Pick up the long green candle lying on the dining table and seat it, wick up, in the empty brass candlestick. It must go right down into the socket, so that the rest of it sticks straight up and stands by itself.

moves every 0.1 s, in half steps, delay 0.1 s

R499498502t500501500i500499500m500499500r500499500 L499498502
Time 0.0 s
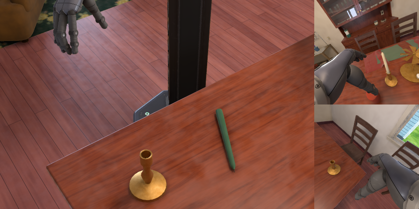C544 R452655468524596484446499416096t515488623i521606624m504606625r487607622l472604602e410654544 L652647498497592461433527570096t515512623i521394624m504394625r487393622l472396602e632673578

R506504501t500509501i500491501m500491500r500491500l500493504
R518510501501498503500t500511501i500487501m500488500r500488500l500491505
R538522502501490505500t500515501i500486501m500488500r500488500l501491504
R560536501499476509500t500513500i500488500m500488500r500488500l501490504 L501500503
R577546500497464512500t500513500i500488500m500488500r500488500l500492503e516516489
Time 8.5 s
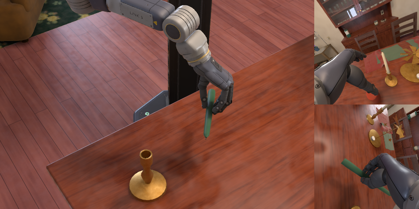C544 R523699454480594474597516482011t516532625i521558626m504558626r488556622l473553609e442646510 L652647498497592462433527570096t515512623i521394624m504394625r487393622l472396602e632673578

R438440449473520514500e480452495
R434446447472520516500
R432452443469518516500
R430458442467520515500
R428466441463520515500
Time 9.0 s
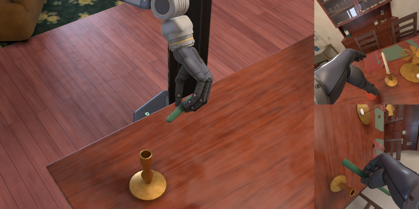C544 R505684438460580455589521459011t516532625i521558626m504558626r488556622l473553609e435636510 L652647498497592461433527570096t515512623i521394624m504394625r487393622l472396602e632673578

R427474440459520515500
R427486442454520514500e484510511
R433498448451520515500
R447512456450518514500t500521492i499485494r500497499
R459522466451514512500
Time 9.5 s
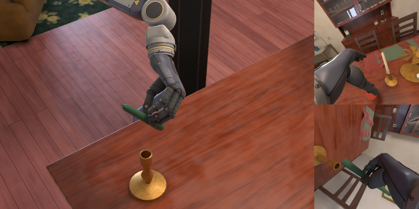C544 R487680423443553438578512438011t516532625i521558626m504558626r488556622l473553609e432638513 L652647498497592462433527570096t515512623i521394624m504394625r487393622l472396602e632673578

R475530480462508510500
R485534491475506506500
R492524498488502504500
R497512501
R497504501
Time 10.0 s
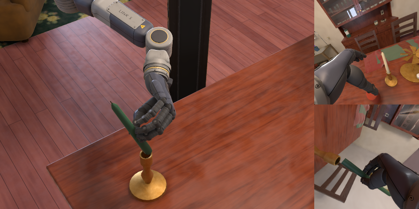C544 R482686418436533431573500432011t515532625i520558626m504558625r488556622l473553609e434652516 L652647498497592462433527570096t515512623i521394624m504394625r487393622l472396602e632673578

hold
hold
Rt499522493
hold
R500500504501500505500
R500502504503498511500
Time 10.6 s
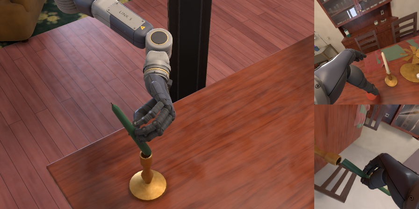C544 R482687418436533431573500432011t515531625i520558626m504558625r487556622l473553609e434652517 L652647498497592462433527570096t515512623i521394624m504394625r487393622l472396602e632673578

R500502504503498511500
R498504503
R498504503e505496496
R499504502
R497504501
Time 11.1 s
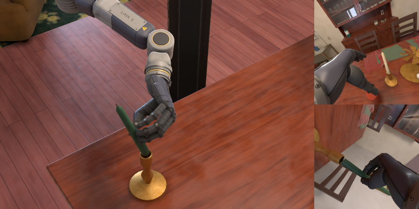C544 R482688418434530431574506433011t515531625i520558626m504558625r487556622l473553609e435651516 L652647498497592461433527570096t515512623i521394624m504394625r487393622l472396602e632673578

R496506500499500502500
R500504504494500506500
R505504508489500510500
R507504511488500512500
R507502511488500512500
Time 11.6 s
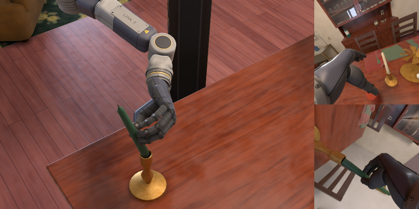C544 R482689419433524429574506433011t515531625i520558626m504558626r488556622l473553609e436652516 L652647498497592462433527570096t515512623i521394624m504394625r487393622l472396602e632673578

R505502510488500512500
R505502510489500510500
R507502511489500510500
R507502511489500510500
R505504510489500510500
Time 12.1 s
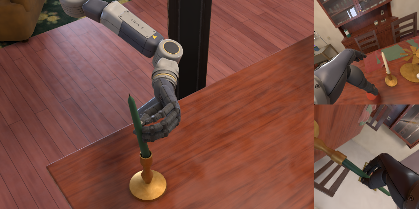C544 R485689421432508428573507432011t515531625i520558626m504558626r488555622l473553609e439656516 L652647498497592461433527570096t515512623i521394624m504394625r487393622l472396602e632673578

R504504509490500508500
R505506510490500508500
R504508509493500508500t500521493i500484494
R501510505
R498514503
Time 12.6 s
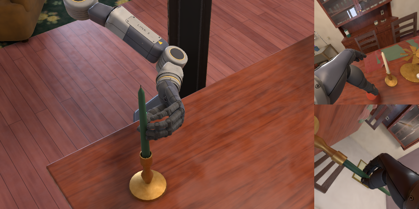C544 R486690423431497427572506431011t514531625i520558626m504558626r488555622l473553609e441658516 L652647498497592461433527570096t515512623i521394624m504394625r487393622l472396602e632673578

R497500501500500500500
hold
R497498501
hold
hold
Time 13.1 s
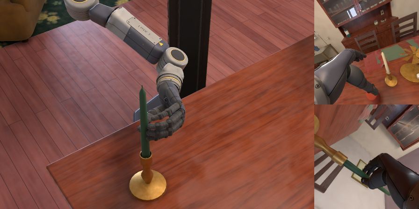C544 R487690423431496427572507431011t514531625i521558626m504558626r488555622l473553609e441658516 L652648498497592462433527570096t515512623i521394624m504394625r487393622l472396602e632673578

hold
R498498503501500498500t501520494i499485494m501496498r500499499
Rt501510497i500493497m500498499r500499500
Rt500499500i500501500m499500500r500501500
Rt500498500i500502500m500502500r500502500l500502500
Rt500497500i500503500m500503500r500503500l500504500
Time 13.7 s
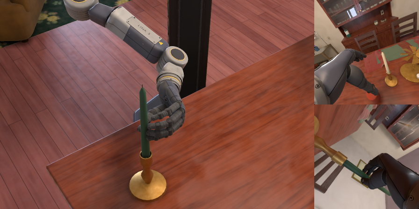C544 R487690423431497427573506431013t514530625i522558626m504558626r488555622l473553609e441658516 L652647498497592462433527570096t515512623i521394624m504394625r487393622l472396602e632673578

Rt500497500i500503500m500504500r500504500l500505500
Rt500494500i500509500m500508500r500511500l499512500
Rt501488499i500516499m500513499r500517500l499520500
Rt501482499i499520499m500518500r500520500l501522501
Rt501481499i500521499m500521500r500522500l501523500
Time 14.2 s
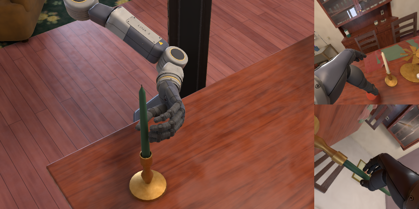C544 R487690423431497427572506431029t514523625i521568626m504567625r488567622l472566609e441658516 L652647498497592462433527570096t515512623i521394624m504394625r487393622l472396602e632673578

Rm500517500r500517500l501517499
Ri500508500r500510500
hold
hold
hold
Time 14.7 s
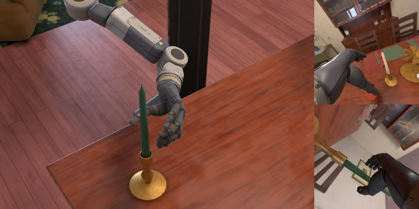C544 R487690423431497427572506431071t515504624i521590625m504590625r487590622l473590609e441658516 L652647498497592462433527570096t515512623i521394624m504394625r487393622l472396602e632673578

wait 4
R500498504
R504496509
R512490519
R524482531
R531468537
R536450540
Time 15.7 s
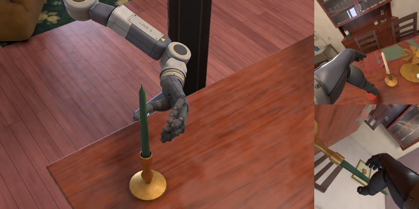C544 R491687428432497427573506431071t515504624i521590625m504590625r487590622l473590609e441659516 L652647498497592462433527570096t515512623i521394624m504394625r487393622l472396602e632673578

R529448534
R517460522
R507476511e505488491
hold
R499498502
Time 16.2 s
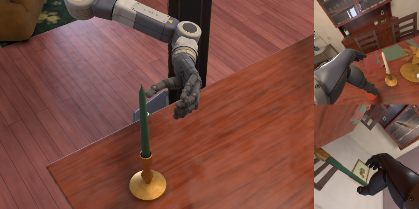C544 R496677434431497427572506431071t515504624i521590625m504590625r487590622l473590609e442656514 L652647498497592461433527570096t515512623i521394624m504394625r487393622l472396602e631673578

hold
hold
Rt506504501i500504500m500501500
Rt534523499i501519496m500510500r500505500l499503499
Rt554548485i503534488m500529499r499515498l497507497
Rt549570466i505544476m501551487r497538490l492520490
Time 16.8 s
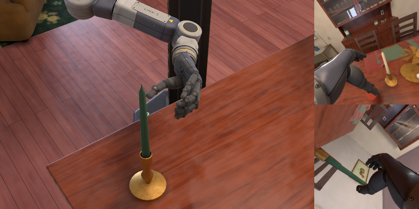C544 R496677434431497427572506431070t525509625i521595625m504592625r487590622l473590609e442656514 L652647498497592461433527570096t515512623i521394624m504394625r487393622l472396602e631673578

Rt515577454i504530481m501551478r496543483l489530479
Rt490557462i503516488m501529483r497532483l490528478
Ri501509491m500511491r498515489l494515485
Rt488510495m500506494r499509491
Rt493504499r499507493l499501498
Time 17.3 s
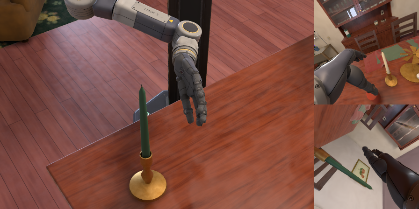C544 R496677434431497427572506431029t561601576i526641600m504649606r483639604l461622587e442656514 L652647498497592462433527570096t515512623i521394624m504394625r487393622l472396602e631673578

R499490502
R497478501501500498500
R497458498501498487500t499501499
R495440492502494473500t501500499
R493436489503490460500
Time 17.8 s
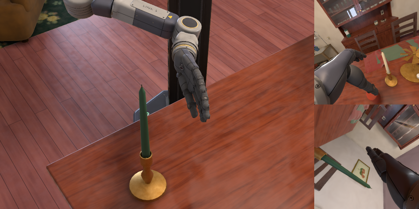C544 R497671433432502426574502432030t556604575i526643597m504653602r483645598l460623585e439654515 L652647498497592462433527570096t515512623i521394624m504394625r487393622l472396602e631673578

R490448485505488449500t499500500e468492514
R490460482505490445500t499500500e472498516
R488468481506494443500e481506516
R488476481509498442500e486512515
R487482478511500443500
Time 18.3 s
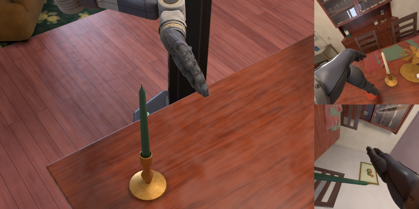C544 R495661428448537423571469437030t555604574i526643597m504654602r483645598l460623585e432654519 L652647498497592461433527570096t515512623i521394624m504394625r487393622l472396602e632673578

R486488477511502446500
R485492479513504447500
R485496482516506446500
R485498482517508448500e503506502
R486502485519510449500e505502499
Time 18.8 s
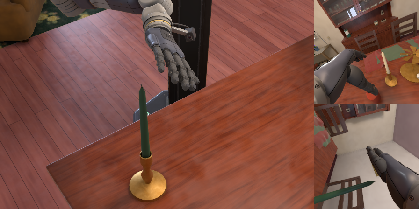C544 R493660422472568432546447429030t555604574i526643597m504654602r483645598l460623585e432658521 L652647498497592462433527570096t515512623i521394624m504394625r487393622l472396602e632673578

R488506486521512450500e508504498
R488510486523514451500
R486512485526514453500
R481522484522512464500
R473534479511508481500
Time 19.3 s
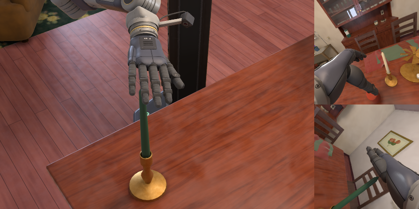C544 R490663418502587451512451414030t555604574i526643597m504654602r483645598l460623585e435659520 L652647498497592461433527570096t515512623i521394624m504394625r487393622l472396602e631673578

R476536481
R486528492
R496522500
R498520503500500500500
R498518503
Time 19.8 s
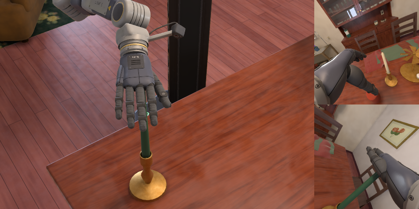C544 R487671414505588453508453412030t555604574i526643597m504654602r483645598l460623585e436662521 L652647498497592462433527570096t515512623i521394624m504394625r487393622l472396602e631673578

R499518502
R499524502e499504502
R497530501
R496536500
R496542500
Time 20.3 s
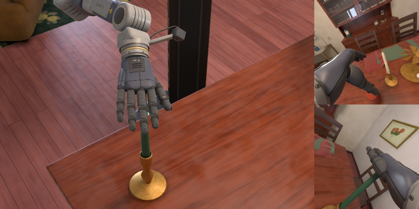C544 R487673415505588453508452412030t555604574i526643597m504654602r483645598l460623585e436663522 L652647499497592461433527570096t515512623i521394624m504394625r487393622l472396602e632673578

R496548500
R496554500
R496558500
R494558499
R492554498
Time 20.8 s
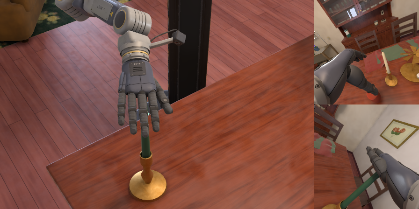C544 R488677415505588453508453412030t555604574i526643597m504654602r483645598l460623585e436664523 L652647499497592461433527570096t515512623i521394624m504394625r487393622l472396602e632673578

R494550499
R494546499
hold
hold
hold
R494536499
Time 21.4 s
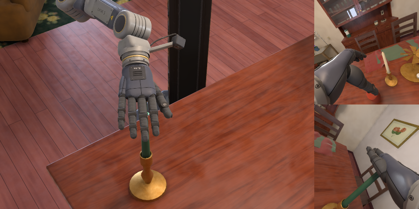C544 R487679415505588453508453412030t555604574i526643597m504654602r483645598l460623585e437665523 L652647499497592461433527570096t515512623i521394624m504394625r487393622l472396602e632673578

R494530499
R496516500
R496494502
R494458510e488484497
R494422522e481472493
R495406539e477470496
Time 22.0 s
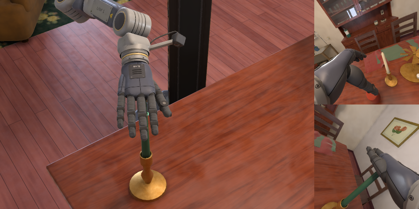C544 R487675415505589454508454411030t555604574i526643597m504654602r483645598l460623585e436663522 L652648497497592462433527570096t515512623i521394624m504394625r487393622l472396602e632673578

R495410551e478474498
R494424557e476480504
R495442560e479486508
R496462546
R496480530
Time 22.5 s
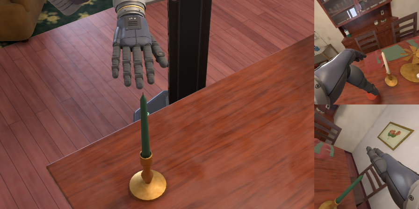C544 R486654428505588453508453412030t555604574i526643597m504654602r483645598l460623585e429657523 L652647498497592461433527570096t515512623i521394624m504394625r487393622l472396602e632673578

R496492514
hold
hold
hold
hold
hold
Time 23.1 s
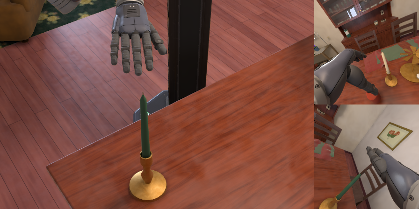C544 R485651432505588454508453412030t555604574i526643597m504654602r483645598l460623585e428657524 L652647498497592462433527570096t515512623i521394624m504394625r487393622l472396602e631673578

R501500503
hold
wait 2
R498500503
hold
hold
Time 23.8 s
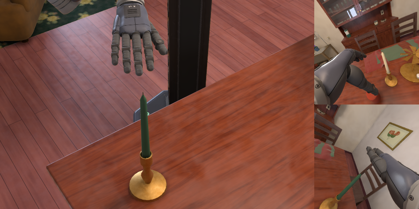C544 R485651432505588454508453412030t555604574i526643597m504654602r483645598l460623585e428657524 L652647498497592462433527570096t515512623i521394624m504394625r487393622l472396602e631673578

hold
hold
hold
hold
hold
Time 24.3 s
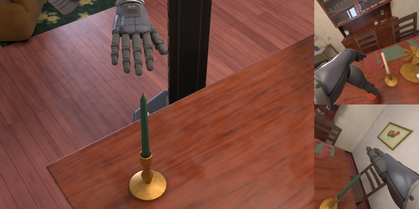C544 R485651432505588454508453412030t555604574i526643597m504654602r483645598l460623585e428657524 L652647498497592462433527570096t515512623i521394624m504394625r487393622l472396602e631673578

done
